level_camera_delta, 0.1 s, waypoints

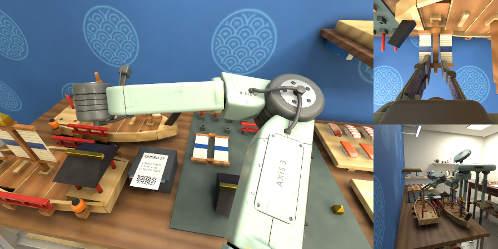R -142 311 499, 14 50 85, -99 0 16, 23. Base. Head 29 40. Camera 498, 0 65 76, 100 0 0

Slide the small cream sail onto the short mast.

R500500500500499501512 B500500500 E504497
